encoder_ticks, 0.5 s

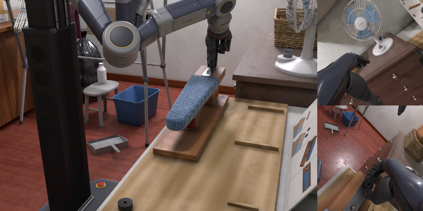R joints 13 52 -57 76 73 -84 -54, 462 38 148, 0 -1 -100, -18 98 -1, 22, tips 14 27 124, 24 64 126, 7 65 126, -10 40 61, -21 39 55. L joints 34 3 35 137 52 -103 -40, 323 357 243, 34 0 -94, -94 0 -34, 96, tips 15 12 123, 21 -106 124, 4 -106 125, -13 -107 122, -28 -104 102. Torso joints 640. Base. Camera 704 -1077 477, -33 86 -39, 93 35 -1
2197,2634,1401,2908,2873,1096,1433,22,14,27,124,24,64,126,7,65,126,-10,40,61,-21,39,55,2439,2080,2443,3603,2640,872,1594,96,15,12,123,21,-106,124,4,-106,125,-13,-107,122,-28,-104,102,640,0,0,2048

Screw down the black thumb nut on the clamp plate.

2213,2472,1357,3177,2314,1137,2256,7,17,39,121,23,58,124,6,58,123,-10,41,57,-21,40,52,2438,2079,2442,3603,2639,874,1594,96,15,12,123,21,-106,124,4,-106,125,-13,-107,122,-28,-104,102,640,0,0,2048
